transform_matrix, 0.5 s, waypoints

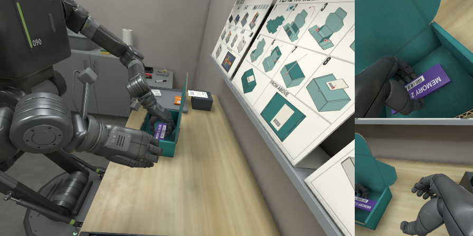R 419 -261 992, 7 61 -79, 99 -10 0, 65, tips 15 7 124, 21 87 125, 4 87 125, -13 87 122, -27 89 109. L 466 -15 842, -1 1 -100, -100 8 1, 41, tips 14 -19 124, 21 -74 125, 4 -74 125, -12 -74 122, -27 -71 109. Base. Camera 478 -584 1303, 7 83 -55, 99 0 13
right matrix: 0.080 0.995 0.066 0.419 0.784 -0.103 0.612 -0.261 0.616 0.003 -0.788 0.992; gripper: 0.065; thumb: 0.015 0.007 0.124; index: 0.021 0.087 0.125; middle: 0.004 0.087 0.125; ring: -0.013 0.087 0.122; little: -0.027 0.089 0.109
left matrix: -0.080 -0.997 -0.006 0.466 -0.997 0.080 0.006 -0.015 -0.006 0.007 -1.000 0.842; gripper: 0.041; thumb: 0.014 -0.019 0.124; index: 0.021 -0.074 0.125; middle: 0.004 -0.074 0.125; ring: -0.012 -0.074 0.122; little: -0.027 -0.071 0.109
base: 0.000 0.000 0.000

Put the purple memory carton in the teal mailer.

right matrix: 0.080 0.995 0.066 0.418 0.784 -0.103 0.612 -0.261 0.615 0.003 -0.788 0.992; middle: 0.004 0.086 0.125; ring: -0.013 0.087 0.121
left matrix: -0.081 -0.997 -0.004 0.466 -0.997 0.081 0.005 -0.015 -0.005 0.004 -1.000 0.835; gripper: 0.026; thumb: 0.015 -0.025 0.123; index: 0.021 -0.071 0.125; middle: 0.004 -0.072 0.125; ring: -0.012 -0.073 0.121; little: -0.027 -0.072 0.109
